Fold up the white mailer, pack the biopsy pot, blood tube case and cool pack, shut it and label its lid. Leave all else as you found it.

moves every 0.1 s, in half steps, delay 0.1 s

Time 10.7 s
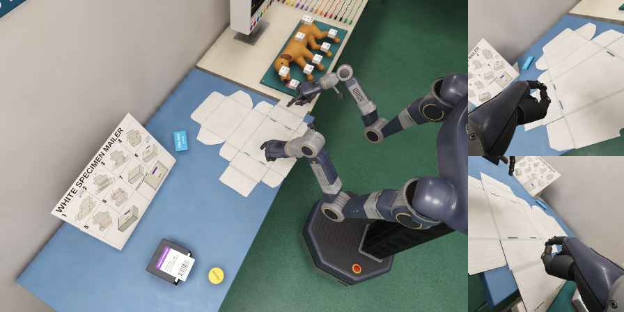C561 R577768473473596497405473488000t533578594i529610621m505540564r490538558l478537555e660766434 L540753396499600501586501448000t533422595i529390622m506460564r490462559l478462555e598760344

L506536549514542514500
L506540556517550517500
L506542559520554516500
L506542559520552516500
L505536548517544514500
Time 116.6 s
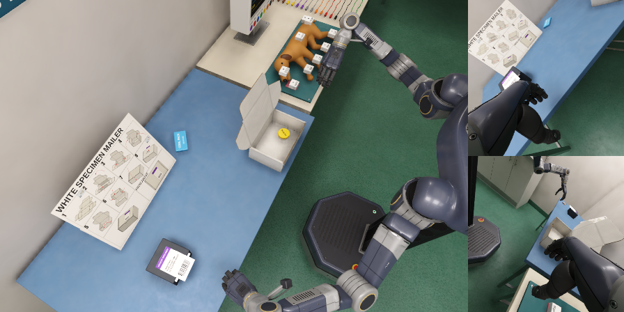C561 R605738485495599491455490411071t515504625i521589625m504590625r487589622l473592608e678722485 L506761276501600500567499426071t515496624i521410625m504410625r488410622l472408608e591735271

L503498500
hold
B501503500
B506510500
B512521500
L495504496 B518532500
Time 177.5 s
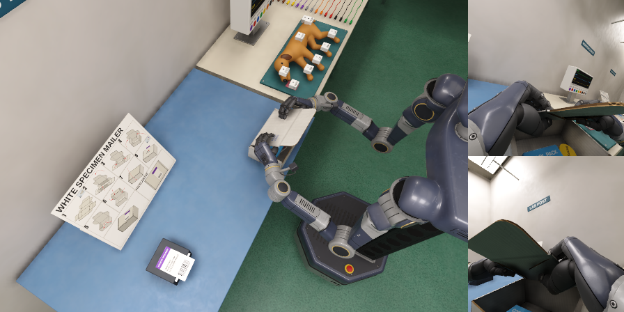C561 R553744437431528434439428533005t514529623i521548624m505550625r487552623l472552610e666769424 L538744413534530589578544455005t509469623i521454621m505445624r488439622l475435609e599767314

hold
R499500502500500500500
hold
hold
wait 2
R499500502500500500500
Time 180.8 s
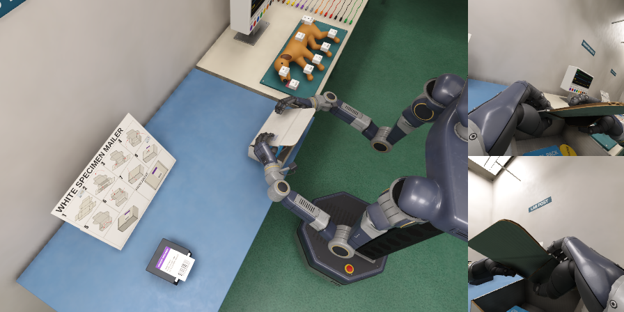C561 R553744437431528434440427532054t515510624i521579625m504579625r487580621l472582609e665769425 L538744414534530589578544455005t509469623i521453621m505445624r488438622l475434609e599767314

hold
R500516497494502495500
R504526498489502491500
R517514511t499501500
R528492528
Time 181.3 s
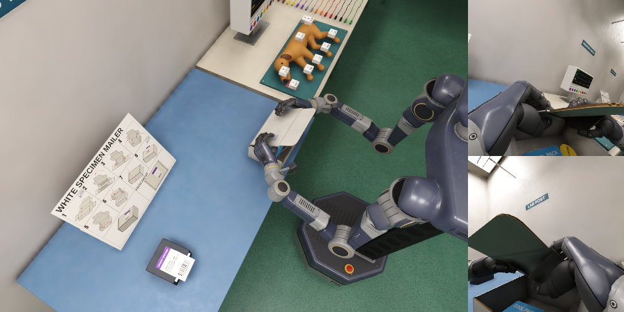C561 R554747437431527433437431536052t515512624i521579625m504579625r487580621l472582609e667770423 L538745414534530589578544455005t509469623i521453621m505445624r488438622l475434609e599767314

R538482539502500501500t500499500
R542478540504500501500
R543462536508502494500
R542444527514504483500t501499500
R536422509521504471500
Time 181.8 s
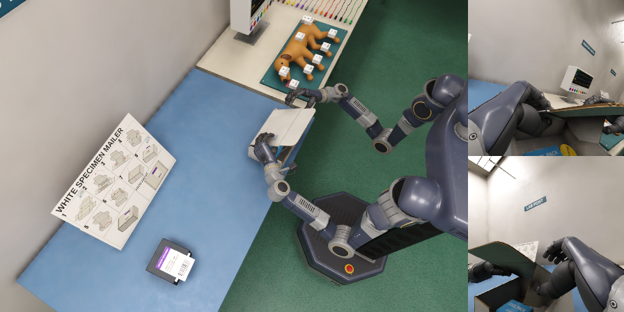C561 R565740447431533435435432534053t514511624i521579625m504579625r487580621l472582609e668770423 L538745414534530589578544455005t509469623i521453621m505445624r488438622l475434609e599767314

R529406493527508458500t501501500
R521404481531510453500t500504500
R510414469530512454500
R486444442526510459500t500502500
R462476417522508467500 Lr500507497
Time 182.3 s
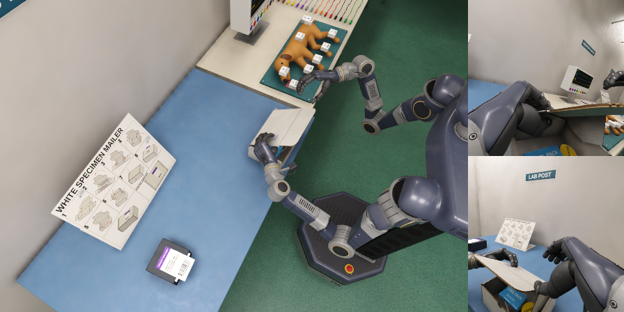C561 R571718443447572455415453525050t515514624i521579625m504580625r487580621l472582609e658763444 L538745414534530589578544455005t509469623i521454621m505445625r488438622l475434609e599767314

R451496405519508474500e423446540
R448504403516506477500
R446508404516506477500
R448510406516506477500
R453516412514504480500 Lr499506498
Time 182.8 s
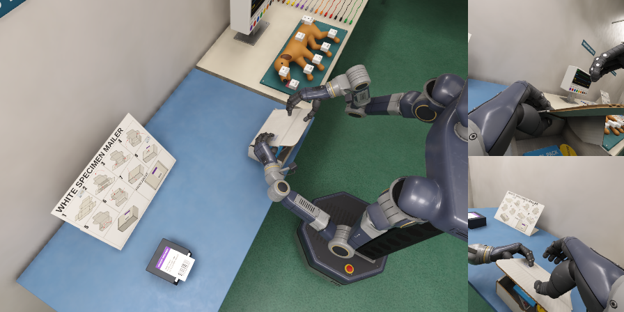C561 R558718417466590472407472524050t515514624i521579625m504580625r487580621l472582609e634747454 L538745414534530589578544455005t509469623i521453621m505444625r489438622l475434609e599767314

R463524426513504485500 L499516504496500492500
R486534455510504498500 L499514504495500491500
R508538481505504512500
R521534494503506521500 L499512504495500491500
R522528495504506527500e562554494
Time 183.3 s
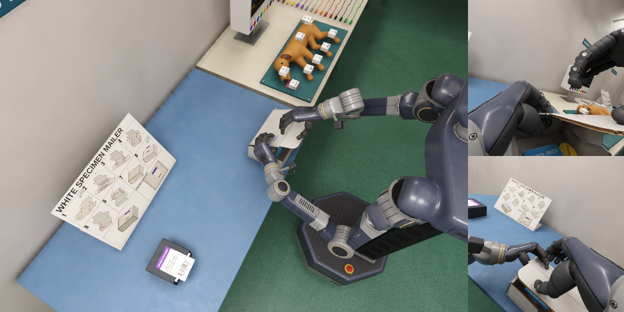C561 R554726404467593482407472526049t515515624i521579625m504580625r487580621l472582609e624743448 L537745414534531589579542455005t508469623i521455621m505444625r488437622l476433609e599767314

R519528495504506529500e570556490 L499506502498500490500t514457477i499508495
R517530496506508531500 L499504502498500490500i499507496
R511532499507508529500t498496501 L499504502496500489500l496506499
R507532501507506529500 Li500508495
R503536505504508529500t498494501 L499506502496502492500i498507496m500512494r500508497
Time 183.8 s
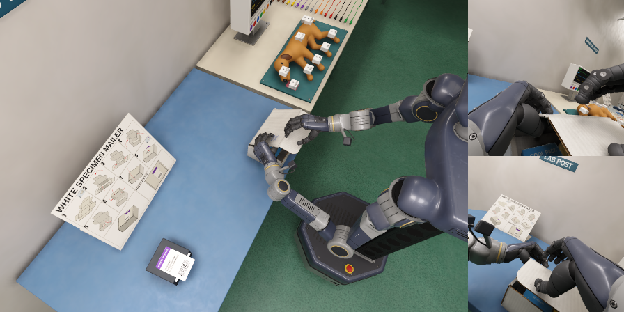C561 R557733403440580491422445529047t516517624i521579625m504580625r487580621l472582609e648761442 L537745414535531588580540455004t507469623i523456620m505444625r488436622l475432609e599767314

R498538509504508529500 Lt515457477i497505497l496505500
R486540514505506525500t498494500
R475540518505504519500t498494500 Lt516457477i501508496r500507498
R467534522t498494500e524506483
R465524523e490496518
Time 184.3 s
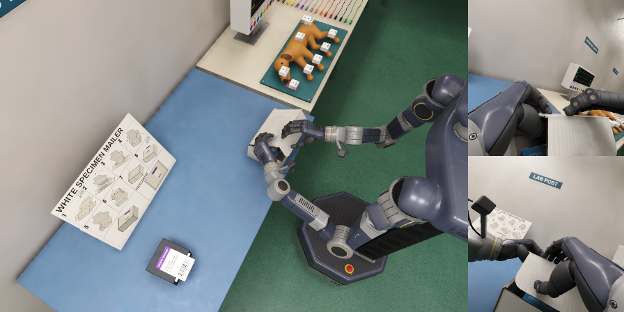C561 R553741406426567496435430531051t515513625i521579625m504580625r487580621l472582609e667769428 L537745414536531588580539454004t506469623i520455620m505444625r488436622l475431609e598767314

R476514519e488494518
Rt500505499i500498500m500499500
Rt500514499i500494500m500497500
Rt501522497i500490499m500495499
Rt501522497r500494500l500494500 Lt517458477m499513493l496506499
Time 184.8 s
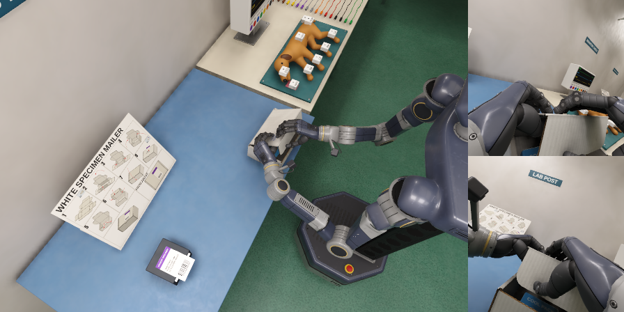C561 R549743409426567496435430531049t516514624i521578625m504579625r487580621l472582609e665768431 L537745414536531588580539454004t507468623i521455621m505444625r488436622l475431609e598767314

R499500502t500511498i499494499m500498499
R497502503t499504500i499498500m501500500
R493506505503502503500t499501500r500499500 L503514500498500499500
R491514505505502504500t499501500i500499500m500501500 L504518498502500501500
R492518504505502507500t498500500 L505520497503500503500
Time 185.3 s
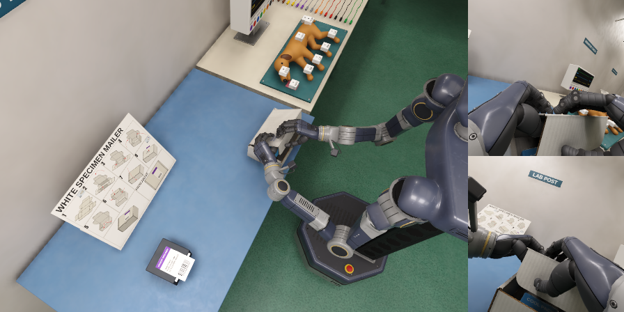C561 R549744409425566497436429530045t517517624i521576625m504578625r487575621l472576609e665768431 L538745414535530589579542455005t506468623i521455621m503443625r488436622l474432609e598767314

R495518503505500507500t498500500i500502500 L507520498502500501500
R499518502506500505500t497499500i500504500m500501501r500504500l500506500 L507520498502500501500
R500518503508500506500t496500500 L507520498500500503500
L506516499498500499500t519457477i499507497m502515492l496505500
Rt495501500l500501500
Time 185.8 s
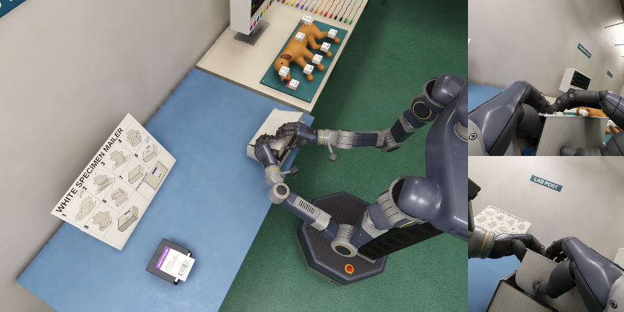C561 R549747408422563500439425527051t518513624i521579625m504579626r487579621l472582609e671770424 L539747413532528590575551457005t506468623i521455620m503443625r488436622l474431609e602768315

R496504505t495502500r500501500 L502512501
Rt494502500
Rt494503500
R500500500500500500500 L500500500500500500500
Rt494504499
Lt519458477i498509495m502516491l496506500
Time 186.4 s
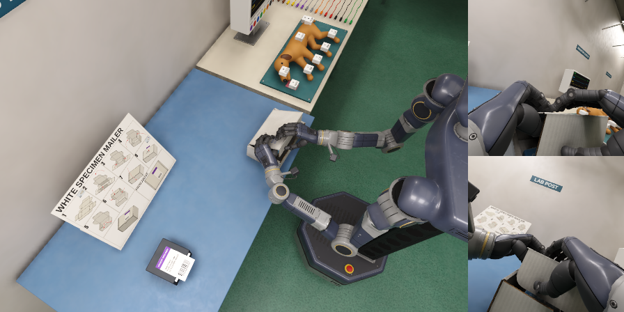C561 R549747408423563499439426527051t514514625i521579625m504579626r487580621l472582609e671770423 L538747413532528591573553458005t507468623i521454622m503443625r488436622l474431609e603768315

hold
hold
R499502504t497503500 Ll496507499
R501506506503500503500 L506510499500500497500
R504508508509500505500 L508526499503502500500
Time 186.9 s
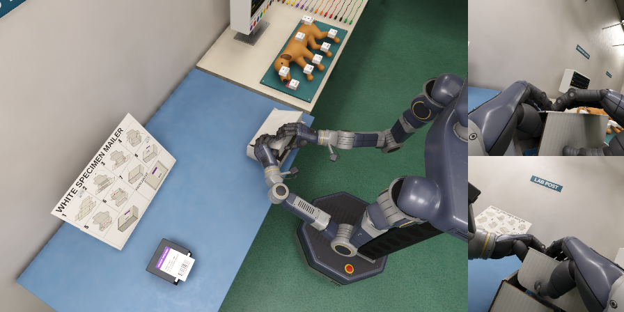C561 R549747408422563499439425526051t514514624i521579625m504579626r487580621l472582609e672770423 L538747413532528591573553458003t509468623i525455621m507445624r488436622l475432609e602768315

R504506508511500506500 L510532498
R502502507506500505500t497505500 L507526501498500496500i495509494l495506500
L503520503t511459477i495507495m497512494r499507498l497506500
Rt498507499
R498498506t498508499 Lt512459478i499511493
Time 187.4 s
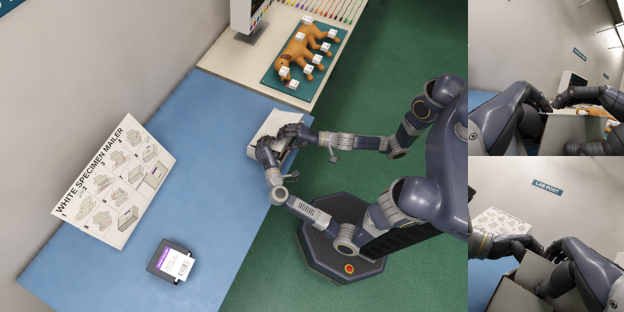C561 R550748408421561502441423523053t514511625i521579625m504579626r487580621l472582609e676770416 L540749413531526591571557459004t506467623i519453621m505443625r488434622l475430609e605769316

Li500512494l497505499
Rt499508499
R504498508501500498500t499509499
R513498516499498492500 L499516502497502495500i499510494l498504500
R521500522499496486500t499508500 L500512503
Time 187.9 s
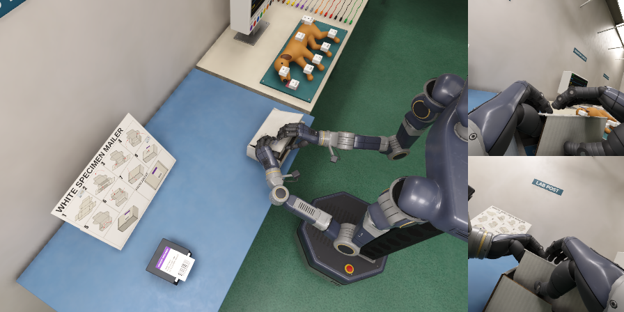C561 R551749410423563501438425523049t515516624i521579625m504579626r487580621l472582609e677770414 L540749413531526591571558460004t505467623i521454621m504442625r488434622l475430609e605769316

R522502523500496484500 L500508503497500495500
R523502522500496484500t498503500 L500506503498500496500
R522500521500496484500t498501500 L500504503
R517500517500498487500t498499500 L502504501498502496500
Rt499497500i500498500
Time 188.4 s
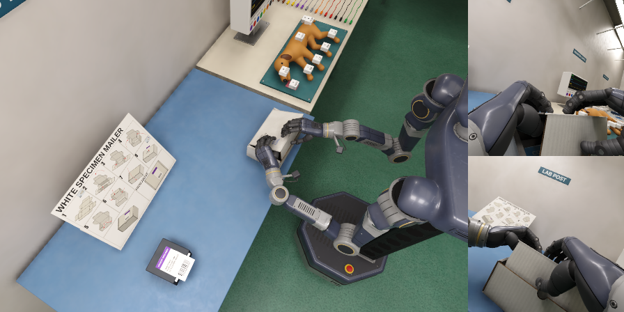C561 R557749414432573498428433521046t514520624i521581625m504581626r487580621l472582609e677770411 L540749413531525592571558460004t506467623i522454621m504443625r487435622l474430609e605769316

R504502501t501495500m500498499
Ri500497500m500497499
Ri500496500
Rm500496499 L502498501500500500500
Ri500495500 Li498510494l500503500
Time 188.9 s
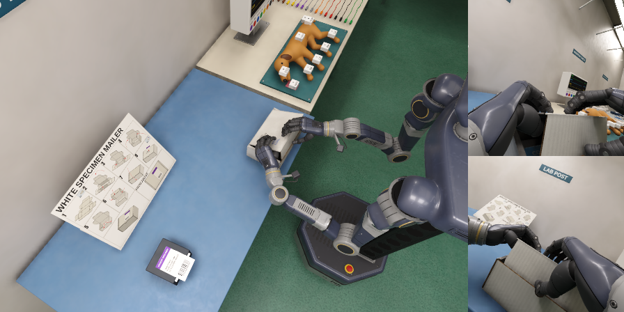C561 R557749415433574498428434521052t514515624i521582626m504581625r487580621l472582609e677770412 L540749413530525592570559460004t506467623i522455621m504443625r487435622l474430609e605769316

Rm499495499
L501500498
Ri500494499 Lt514461481i500510495m501512495r501505498l500502500
Rm500495499 Lt506482495i500505498m501506498r500503499l500501500
L500500500t500501500i501500500m500499500r500499500l500499500
Lt500501500i500498500m500498500r500498500l500498500
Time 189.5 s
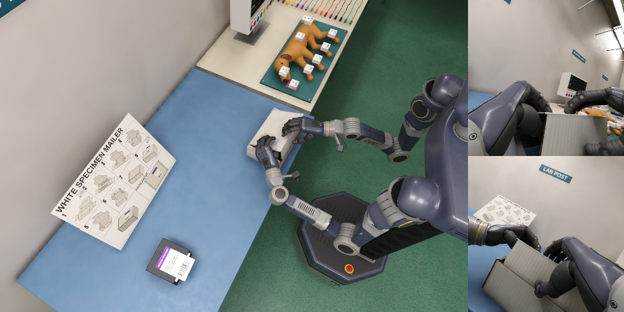C561 R557749415432574498428434521050t514515624i522580625m503580625r487580621l472582609e677770412 L540748413531525592570559461005t505468623i519454621m504443625r488435621l475430609e606769317

Ri499495500m500496500 Lt501502499i500496500m499496500r500497500l500497500
Lt501502499i500495500m500495500r500496500l500496500
Lt504505500i500488502m500492500r500493500l499492500
Lt508504501i501487503r500496500l498495500
Rm501498500 Lt511502501i501488503m500495500r500501500l498500500
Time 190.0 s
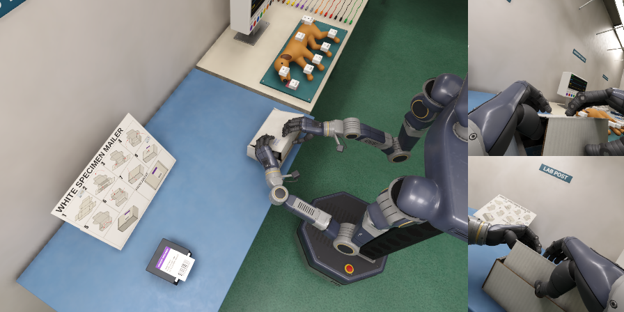C561 R557749415433574498427434521048t514515624i521578625m504578625r487580621l472582609e677770412 L539749413531525592571558460017t505474623i520447621m504438625r487430622l475425609e605769316

Ri500498500m501499500 Lt511499501i501492502r500504500l499504500
Lt509497501l499506500
Ri500499500 Lt508496501i500497501l500505500
Rm500501500 Lt507495500
Ri499500500 L499494486498500499500t506494500
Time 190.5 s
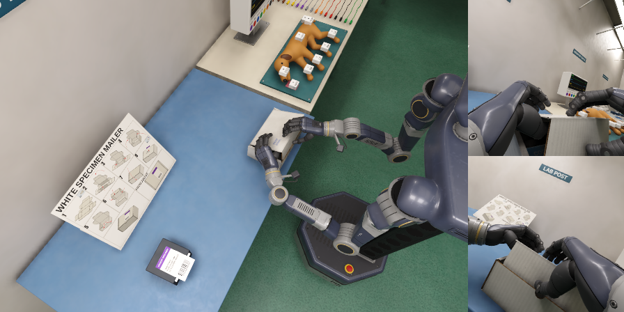C561 R557749415433574498428434521047t514515624i521577625m504577625r487580621l472582609e677770411 L539749413531525592571558460030t515478625i521434625m504433625r487432622l473428609e605769316

L493492468498502496500t505494499l500501500
Ri499500500 L486488455t504493499
Ri500499500 L481484448500500500500
Ri500499500 L482482444495498506500t502492498
R503502500i501498500m499499500 L483480439487498510500t501492498
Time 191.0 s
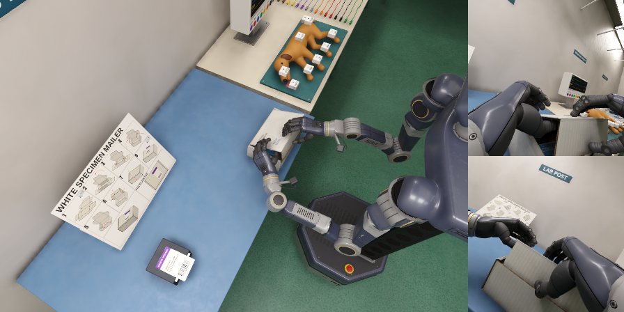C561 R557749415433574498428434521050t514515624i520580625m504580625r487580621l472582609e677770412 L537747404532526591571557459029t518477625i521433625m504433625r487432622l473430609e605769315

R504500498499498494500 L487476443473496517500
R506500499500496487500 L492478452460494527500t499496499
R507498498500496484500 L497482459452492530500t497503500
R507498498500498482500m500498500 L500482462452492530500t496504501e468486466
R510502498500496482500 L500482462452492530500
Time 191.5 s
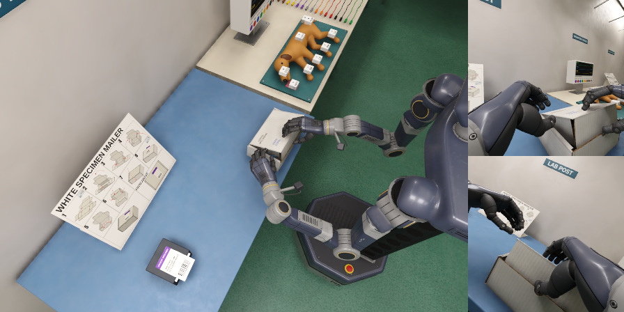C561 R558749415438579497422440519050t514515624i521580625m503580625r487580621l472582609e673770420 L532743389519556581563556446022t518470623i521433625m504433625r487432622l473430609e601767311

R510504498502496481500 L499482460451492532500
R509506495502496481500 L500482462452492533500t500501500
R509506495502496481500i499497500 L501484464453492532500
R508508496504496483500m501498499 L500488469457492527500
R507510498504498483500 L500490474467494522500
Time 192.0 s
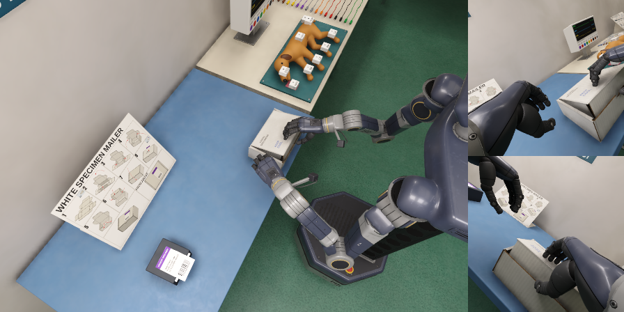C561 R561751414455589497412456515049t514515624i521579626m503580626r487580621l472582609e662766437 L531739376489589544552543426026t515474624i521433625m504433625r487432622l473430609e589760301

R507512498505498481500 L501492486480496512500
R505512497505498481500i500499500 L502496494
R504514498506498484500 L503500500499500502500
R504518498507498485500i501500499m500499500
R504520498505500488500
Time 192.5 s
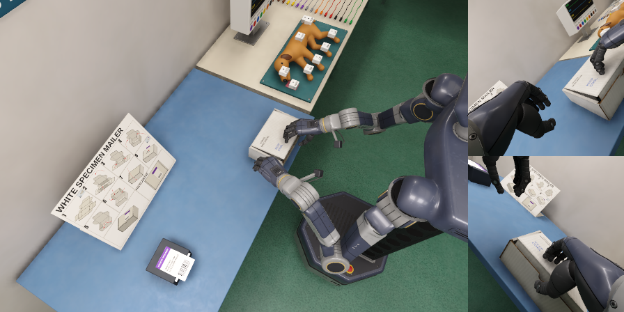C561 R562755413470595501405470512049t514515624i521578626m504579625r487580621l472582609e654763443 L530738373480593531551537422026t515474624i521433625m504433625r487432622l473430609e587759300

R501520498502500494500i501501500m500499501e499498504 L503498500
R501514498i500502501
R503506500
hold
R502506501500500497500
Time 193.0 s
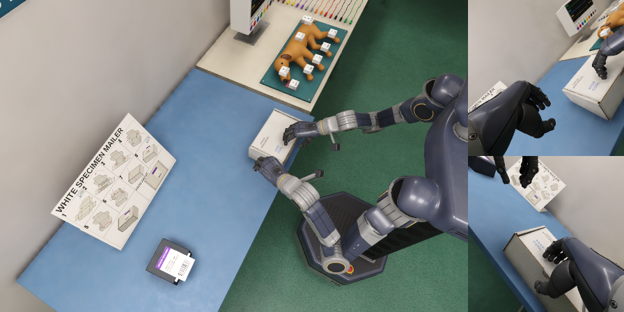C561 R562758413474596503404473511050t514515624i521579626m504579625r487580621l472582609e654762443 L530738373480593532551537422026t515474624i521433625m504433625r487432622l473430609e587759300

hold
Rt501502500i500498499m499498500r500498500l500498500 Lt500501500i500499500m500499500r500499500l500499500
R502486501t501505500i500495499m500490500r500490500l500495500 L493502484500498503500
R502458501i500495500l500495500 L479508459505492507500e532512493
R500438500t500504500i500496500m500495500r500495500l500495500 L465514435510488510500
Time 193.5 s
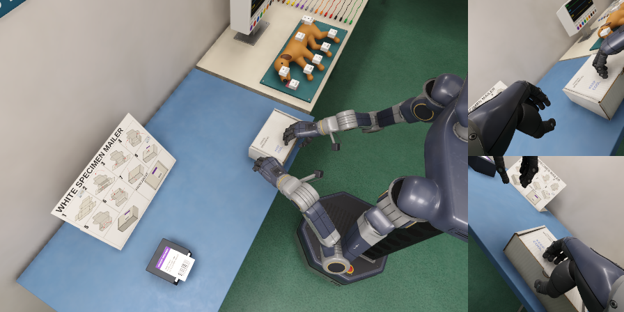C561 R562757413475597503404475511045t515517624i521577625m504576625r487577622l472580609e653762444 L529739371479593532551538423028t515474624i521432625m504432625r487431622l473429609e587759299

R503436497t500504500i500496500m500498500r500498500l500495500 L456516418511486512500
R503454497i500495500r500499500l500495500 L454518411511484515500
Rt500504500 L451518411511484515500
R502496501t500505499i500498500m500498500 L451518411510484513500
Rt499500500m500499500 L451520411510484513500
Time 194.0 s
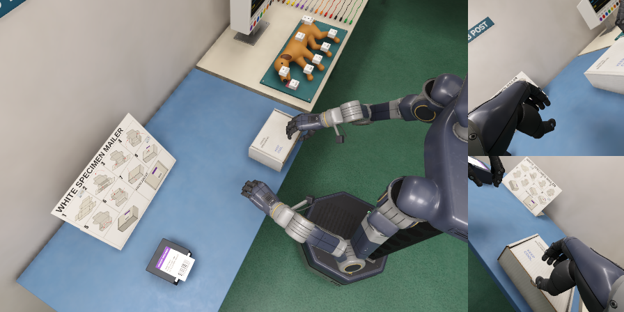C561 R562745413475597503404475511032t515522624i521570625m504570625r487570621l472572609e642755449 L516743350465586537555551435028t515475624i521432625m503432625r487431622l473429609e602765301

Rt500504500i500498500m500499500 L453520412511484515500
Rt500498500i500500501m500501500 L453518412511484515500e512500495
Rt500500501 L451518411511484515500
Rt500499500i500501500 L451518411510484516500
L451518411509482515500
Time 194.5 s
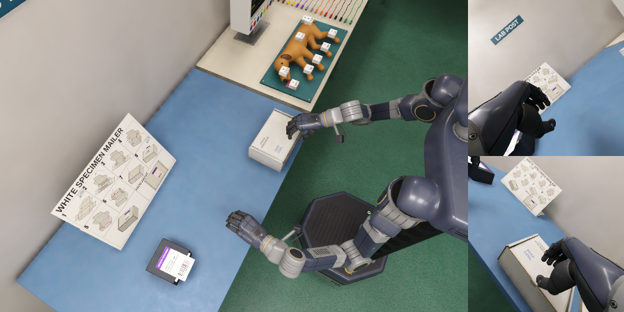C561 R562745413475597503404475511030t515524624i521569626m504569625r487570621l472572609e642755449 L502748325448576540557565449028t515475624i521432625m503432625r487431622l473429609e606766301

L452520414510482513500
L452520414511484515500
L452518414511484515500
L452518414511484515500e475484477
L452518414511484515500
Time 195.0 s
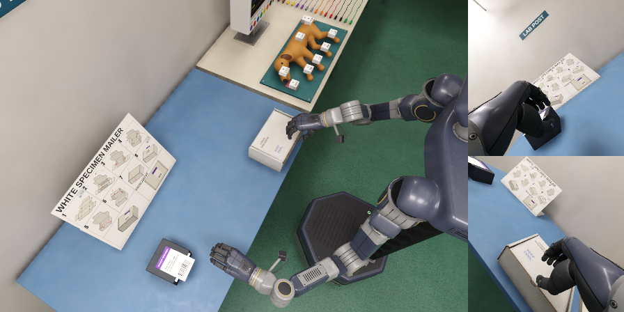C561 R562745413475597503404475511030t515525624i521570625m504569625r487570621l472572609e642755449 L487754301433564538554577466028t515475624i521432625m503432625r487431622l473429609e601764298

L460516423508484512500
L469512443507488511500
L481506466503492505500
L495500488
hold
